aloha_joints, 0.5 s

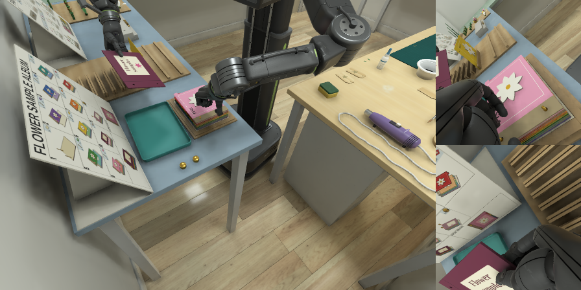R joints 92 42 -109 92 -66 31 -60, 585 -53 973, 12 97 -20, 31 -22 -93, 0, tips 13 35 105, 21 44 105, 5 45 105, -9 36 47, -18 35 43. L joints 53 58 -63 91 107 -72 -74, 471 246 873, 0 0 -100, 11 99 0, 18, tips 13 -18 90, 14 -60 91, 5 -37 62, -8 -34 56, -18 -33 50. Torso joints 725. Base. Camera 845 656 1368, -45 -46 -77, -72 69 1
[0.930, 1.018, -1.106, 1.591, 1.868, -1.257, -1.297, 0.23, 0.013, -0.018, 0.090, 0.014, -0.060, 0.091, 0.005, -0.037, 0.062, -0.008, -0.034, 0.056, -0.018, -0.033, 0.050, 1.608, 0.731, -1.910, 1.606, -1.154, 0.533, -1.039, 0.00, 0.013, 0.035, 0.105, 0.021, 0.044, 0.105, 0.005, 0.045, 0.105, -0.009, 0.036, 0.047, -0.018, 0.035, 0.043, 0.725, 0.000, 0.000, 0.000]

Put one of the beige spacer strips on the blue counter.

[0.953, 0.979, -1.183, 1.569, 1.873, -1.241, -1.354, 0.21, 0.014, -0.018, 0.091, 0.014, -0.060, 0.091, 0.005, -0.036, 0.062, -0.008, -0.034, 0.056, -0.018, -0.032, 0.050, 1.260, 0.789, -1.504, 1.108, -0.803, 0.766, -1.942, 0.00, 0.019, 0.072, 0.081, 0.015, 0.025, 0.095, 0.003, 0.029, 0.095, -0.009, 0.036, 0.046, -0.018, 0.035, 0.043, 0.725, 0.000, 0.000, 0.000]
